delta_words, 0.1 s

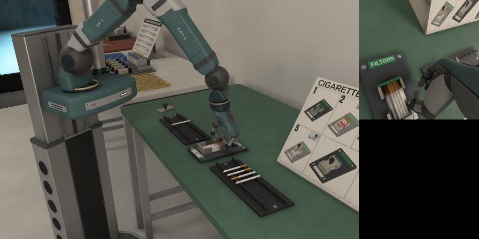R 105 534 1058, -38 85 35, 67 52 -53, 4, tips 18 33 106, 18 61 108, 7 44 74. Base. Camera 590, -2 38 92, 100 6 0

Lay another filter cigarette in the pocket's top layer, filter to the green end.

R right 5 up 1 near 18 ccw 23 tipleft 4 open 1t500500500i500500500m500500500
